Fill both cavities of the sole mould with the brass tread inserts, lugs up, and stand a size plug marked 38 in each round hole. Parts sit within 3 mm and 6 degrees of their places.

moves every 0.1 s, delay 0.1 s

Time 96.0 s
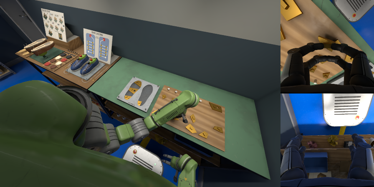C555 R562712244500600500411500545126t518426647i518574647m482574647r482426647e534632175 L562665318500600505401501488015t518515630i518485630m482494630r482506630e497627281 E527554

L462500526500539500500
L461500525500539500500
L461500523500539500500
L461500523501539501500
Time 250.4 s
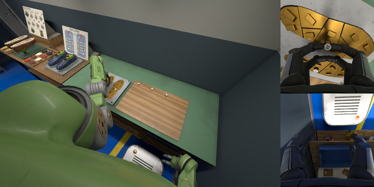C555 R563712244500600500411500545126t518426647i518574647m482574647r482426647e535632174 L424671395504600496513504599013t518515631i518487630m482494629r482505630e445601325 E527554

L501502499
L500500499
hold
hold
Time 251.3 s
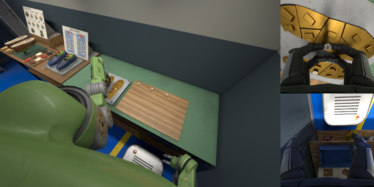C555 R563712244500600500411500545126t518426647i518574647m482574647r482426647e535632174 L424673395504600496513504599013t518515631i518487630m482494629r482505630e445602325 E527554

L501500499t500498500i500504499m500503499r500497499
Lt500501500i500499500m500499500r500501500
hold
Lt500502499i500499499m500498499r500502499
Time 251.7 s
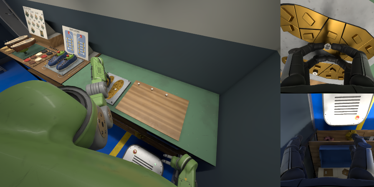C555 R563712244500600500411500545126t518426647i518574647m482574647r482426647e535632174 L424673395504600496513504599014t518515631i518485631m482493630r482506631e445603325 E527554

Lt500503499i500498499m500498499r500502499
Lt500506500i500495499m500493500r500507500
Li500494500m500490501r500511501
Li500497500m500491501
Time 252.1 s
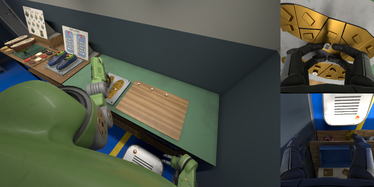C555 R563712244500600500411500545126t518426647i518574647m482574647r482426647e535632174 L424673395504600496513504599021t518519630i518482630m482490629r482509630e445603325 E527554

Lt500502501i500500501
L500498499t500500501i500502500
L500493499
L501487499
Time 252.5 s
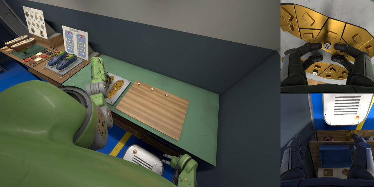C555 R563712244500600500411500545126t518426647i518574647m482574647r482426647e535632174 L424673395504600496513504599026t518522631i518480631m482482630r482518631e445603325 E527554

L503477498t500498500
L506469497t500497499
L510465496
L515465495500500500500
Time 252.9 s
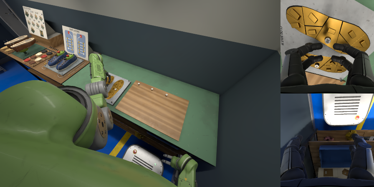C555 R563712244500600500411500545126t518426647i518574647m482574647r482426647e535632174 L425664395504600496513503599023t518520631i518481631m482481630r482519631e446600324 E527554

L519464495501500500500
L522464494501500499500
L522465494
L522465494500500499500
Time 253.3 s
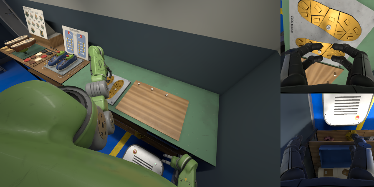C555 R563712244500600500411500545126t518426647i518574647m482574647r482426647e535632174 L433649393504600498513501599022t518519630i518481631m482481630r482519631e450595320 E527554

L520467494501500499500
L516471495
L511480497
L507490498
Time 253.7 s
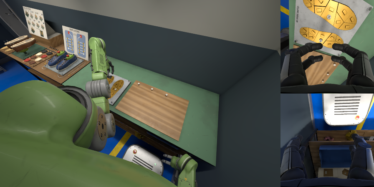C555 R563712244500600500411500545126t518426647i518574647m482574647r482426647e535632174 L441635392505600500513499599022t518519630i518481631m482481630r482519631e453590318 E527554

L504496498
hold
hold
L500499499
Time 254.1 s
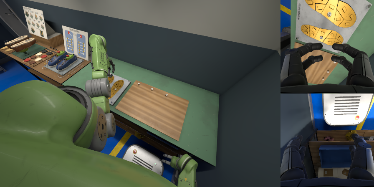C555 R563712244500600500411500545126t518426647i518574647m482574647r482426647e535632174 L443633391505600499513500599022t518519630i518481631m482481630r482519631e454588318 E527554

hold
hold
hold
hold
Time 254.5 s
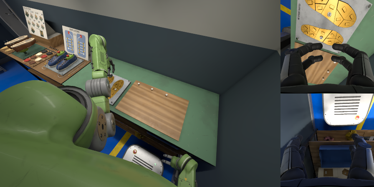C555 R563712244500600500411500545126t518426647i518574647m482574647r482426647e535632174 L442633391505600499513500599022t518519630i518481631m482481630r482519631e454588318 E527554

hold
hold
hold
hold
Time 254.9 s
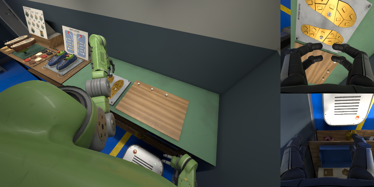C555 R563712244500600500411500545126t518426647i518574647m482574647r482426647e535632174 L442633391505600499513500599022t518519630i518481631m482481630r482519631e454588318 E527554

done
